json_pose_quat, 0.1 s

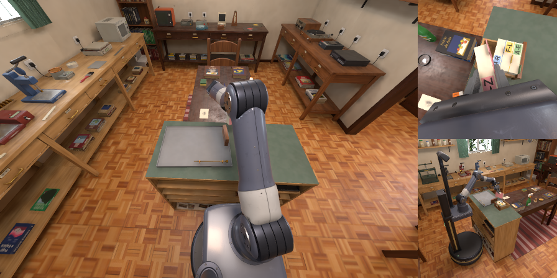R 666 1 1048, 19 -62 -76, -87 -46 15, 33. Base. Head 1 51. Camera 18 156 1598, 62 1 -78, 2 -100 0
{"arm": {"position": [0.666, 0.001, 1.048], "rotation": [0.235, 0.817, -0.462, 0.252], "gripper": 0.033}, "base": [0.000, 0.000, 0.000], "head": [0.021, 0.898]}

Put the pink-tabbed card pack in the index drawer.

{"arm": {"position": [0.684, -0.044, 1.048], "rotation": [0.266, 0.775, -0.528, 0.222], "gripper": 0.025}, "head": [0.020, 0.896]}
